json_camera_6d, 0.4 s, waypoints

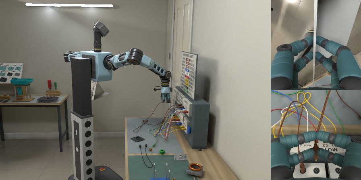R 228 102 1834, 3 98 20, -5 -20 98, 0, tips 19 -5 109, 19 7 109, -19 9 108, -19 -10 108. L -470 -188 2569, -21 98 5, 77 13 62, 0, tips 19 4 129, 19 -9 129, -19 -9 130, -19 3 129. Base. Camera 713, 1 -98 -21
{"right": {"position": [0.228, 0.102, 1.834], "rotation": [-0.998, 0.041, -0.042, -0.050, -0.202, 0.978], "gripper": 0.000, "thumb": [0.019, -0.005, 0.109], "index": [0.019, 0.007, 0.109], "middle": [-0.019, 0.009, 0.108], "ring": [-0.019, -0.010, 0.108]}, "left": {"position": [-0.470, -0.188, 2.569], "rotation": [-0.599, -0.168, 0.783, 0.773, 0.133, 0.620], "gripper": 0.000, "thumb": [0.019, 0.004, 0.129], "index": [0.019, -0.009, 0.129], "middle": [-0.019, -0.009, 0.130], "ring": [-0.019, 0.003, 0.129]}, "base": [0.000, 0.000, 0.000]}

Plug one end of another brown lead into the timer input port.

{"right": {"position": [0.278, 0.113, 1.839], "rotation": [-0.998, 0.053, -0.039, -0.049, -0.201, 0.978], "gripper": 0.000, "thumb": [0.019, 0.001, 0.104], "index": [0.019, -0.003, 0.101], "middle": [-0.019, 0.002, 0.102], "ring": [-0.019, -0.002, 0.102]}, "left": {"position": [-0.470, -0.188, 2.568], "rotation": [-0.599, -0.168, 0.783, 0.774, 0.130, 0.620], "gripper": 0.000, "thumb": [0.019, -0.014, 0.118], "index": [0.019, 0.024, 0.104], "middle": [-0.019, 0.029, 0.099], "ring": [-0.018, -0.031, 0.102]}, "base": [0.000, 0.000, 0.000]}
